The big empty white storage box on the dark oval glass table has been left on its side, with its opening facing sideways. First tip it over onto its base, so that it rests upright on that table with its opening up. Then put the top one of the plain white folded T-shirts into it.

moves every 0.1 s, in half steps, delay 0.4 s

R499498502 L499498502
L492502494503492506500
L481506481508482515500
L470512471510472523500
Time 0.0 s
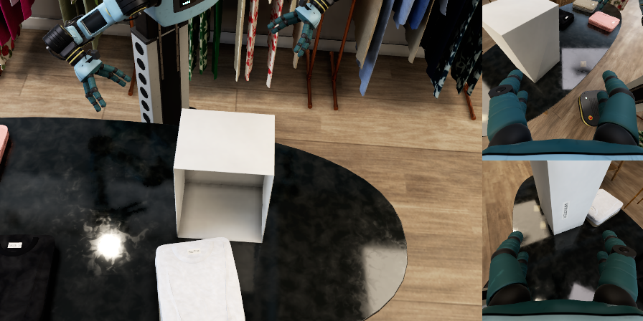C553 R421831556571559460455494411112t519434631i519566631m481566631r481434631e379845639 L556812605434558452440498580112t519566631i519434631m481434631r481566631e580821695

L465514464512466529500
L462514460514464530500
L462514460514462530500
L462514460514462530500
L461514462513462532500
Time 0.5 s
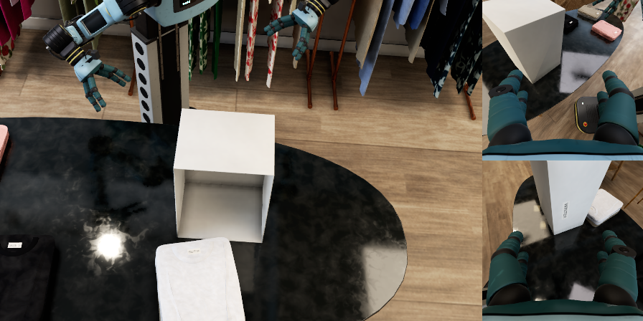C553 R421831556570559460455494411112t519434631i519566631m481566631r481434631e379845638 L552814600435553446431487571112t519566631i519434631m481434631r481566631e579823695

L461514462513462532500
L460514461513462532500
L460512459513464532500
L460514459514464530500
L462514460514462530500
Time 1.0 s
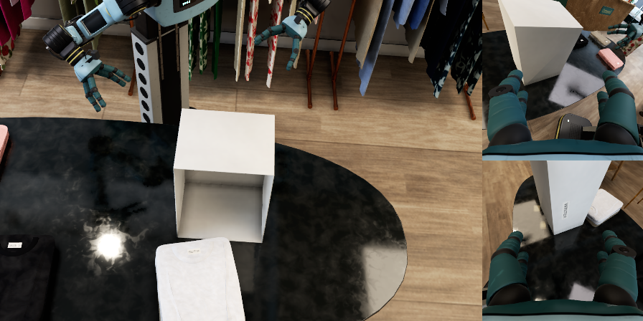C553 R421831556570559460455494411112t519434631i519566631m481566631r481434631e379845638 L544817591440546435420465549112t519566631i519434631m481434631r481566631e577827694

L462514460514462530500
L461512462513462532500
L461512462511462531500
L460514459512462529500
L460512459514462530500
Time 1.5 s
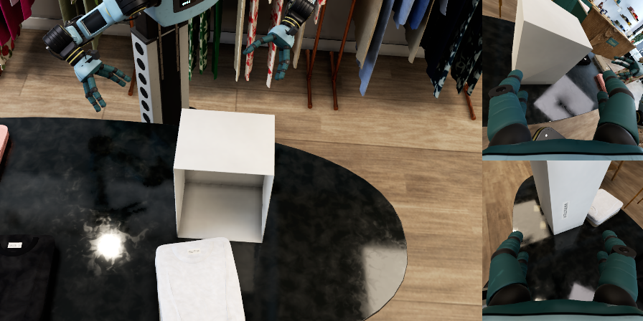C553 R421831556570559460455494411112t519434631i519566631m481566631r481434631e379845638 L537820581449541425420444523112t519566631i519434631m481434631r481566631e575830691

L461514457514462530500
L460514456514462530500
L461514455514462530500
L461516455514462530500
L462518453514462530500
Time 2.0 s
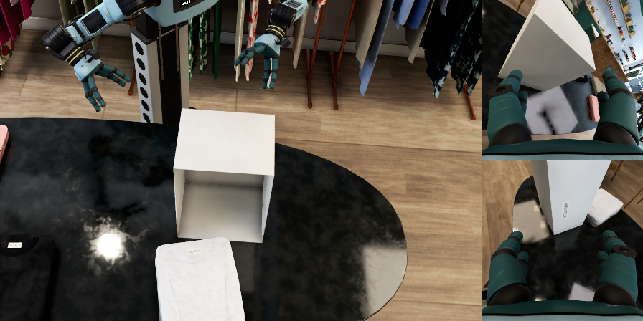C553 R421831556570559460455494411112t519434631i519566631m481566631r481434631e379845638 L529823572461540417432427497112t519566631i519434631m481434631r481566631e570833685

L461518450514462530500
L460518447514462530500
L461520446514462530500
L460522443514462530500
L460522443514460530500
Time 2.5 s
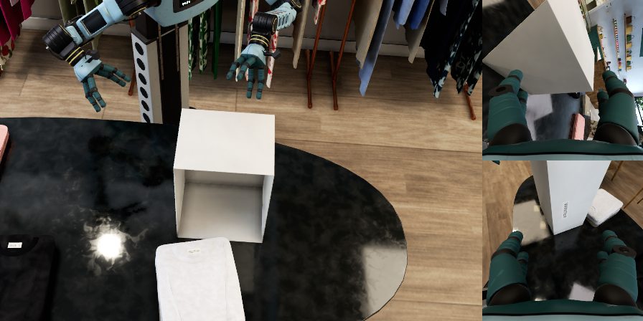C553 R421831556570559460455494411112t519434631i519566631m481566631r481434631e379845638 L522826562475542413453416473112t519566631i519434631m481434631r481566631e560837674

L460524443514460530500e432482444
L460522443514462530500e446464444
L469518456511470522500e462462455
L482510475507480513500e477472470
hold
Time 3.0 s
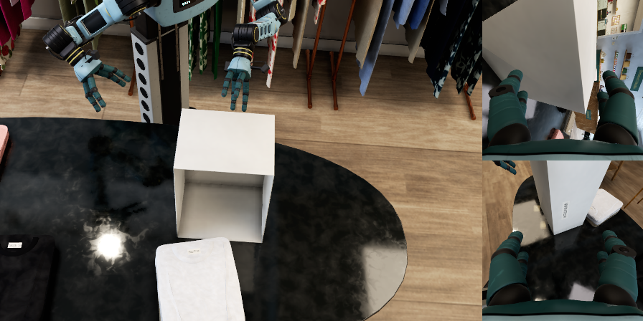C553 R421831556570559460454494411112t519434631i519566631m481566631r481434631e379845639 L514831549489546412482412456112t519566631i519434631m481434631r481566631e546837663

R502498505
hold
hold
L504508479501506503500e500484491
L506518458501510507500e493474483
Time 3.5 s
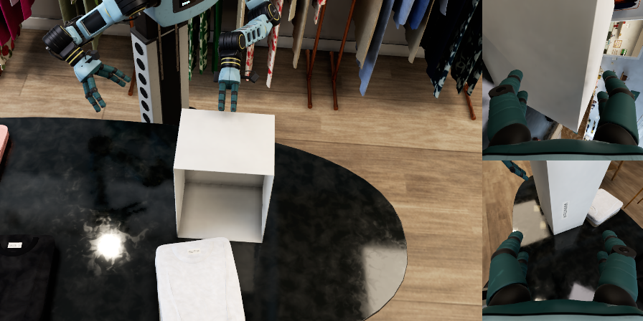C553 R421831556570559460455494411112t519434631i519566631m481566631r481434631e379845639 L510833543496550414497413450112t519566631i519434631m481434631r481566631e541832657

L505524448
L502526454
L499526468
L499524484498502499500
L501516503497502501500
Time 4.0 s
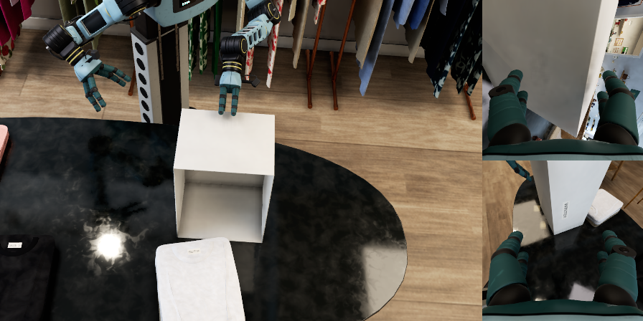C553 R421831556570559460455494411112t519434631i519566631m481566631r481434631e379845639 L510836538492551414498414449112t519566631i519434631m481434631r481566631e540829654

L502508517496504503500
L503504533494506503500
L505502547491508504500t500496501r500497501
L508502567487512507500t500495502
L508504583485514508500r500496502
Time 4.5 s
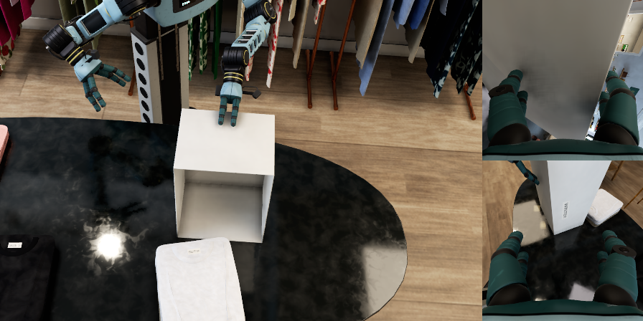C553 R421831556571559460455494411112t519434631i519566631m481566631r481434631e379845639 L510840534490549414498413451112t519569630i519434631m481434631r481568630e538829654

L509510599482516509500t500494503r500496502
L510516611480516508500r500496502
L508522619478514507500t500493503
L508530624477508506500
L506536623476504503500t500492503r500497501
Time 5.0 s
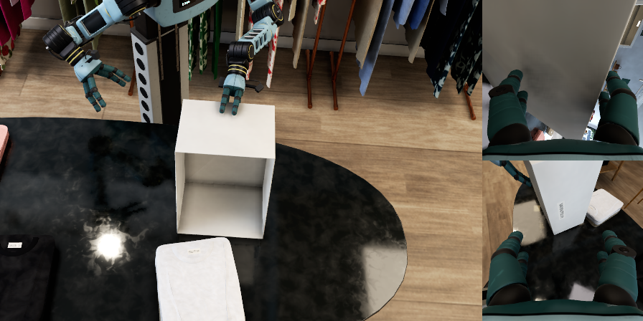C553 R421831556571559460455494411112t519434631i519566631m481566631r481434631e379845639 L511840547481540410498408460112t519569630i519434631m481434631r481567631e548839665

L506542623476502503500e496564642
L504550622476502503500r500498500e471564650
L505556620476502503500t500492502r500499500e452558656
L504564617477502501500r500501499e445544656
L506570614475500500500r500502499e451522650
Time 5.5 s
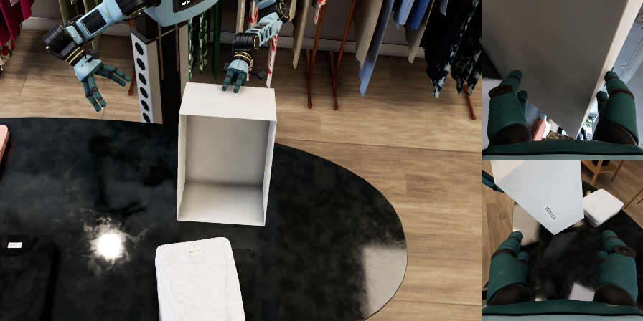C553 R421831556571559460455494411112t519434631i519566631m481566631r481434631e379845638 L512844571475523406499403477112t518567631i519434631m481434631r481565632e554853691

L507578607475500500500t501495502r500502499e468500634
L504584599474500502500
L505590586474500502500r500501500
L506596571476498503500t500498501e538470540
L506598557477498501500t499500500e545474508
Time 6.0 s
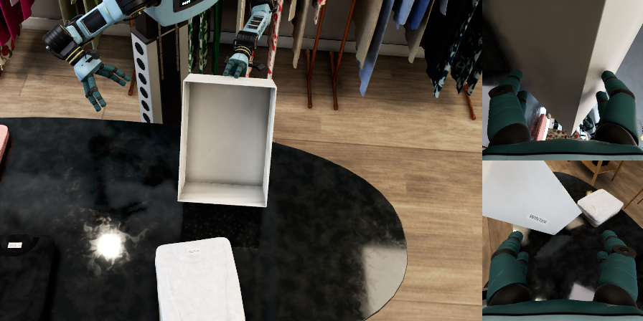C553 R421831557571559460455494411112t519434631i519566631m481566631r481434631e379845638 L513857595474506404499400494112t518563632i519434631m481434631r481565631e544861722

L509598548477498501500t499504499e542482484
L509598539478498500500t500505498i500504501
L506598532479500501500t500504498e509506457
L501596523479500501500t500503499i500504502e495516445
L500594518481502501500i500504502e487520434
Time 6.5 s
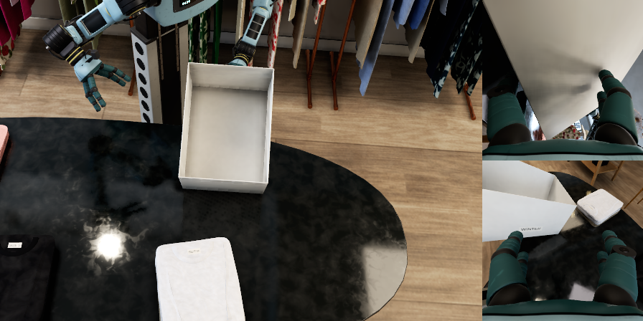C553 R421831556571559460455494411112t519434631i519566631m481566631r481434631e379845638 L514875609475488404501401512112t519562632i519431630m481434631r481566631e550856730

L500590509482502500500e477522427
L500584504485500499500e465524425
L500578500487500500500t500499500e457524423
L499570497488500501500i500504501e452520423
L500558496491500500500t500498500e448518430
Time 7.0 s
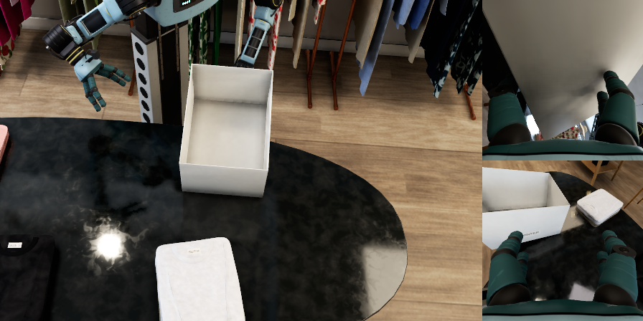C553 R421831556570559460455494411112t519434631i519566631m481566631r481434631e379845638 L514895614475474407502404527112t518568631i519433631m481434631r481566631e549859719

L500544496494500499500e450514440
L499532497496500500500t500498501
L499524502
L499516502i500502501
L501510503500500500500t500498501i500499500
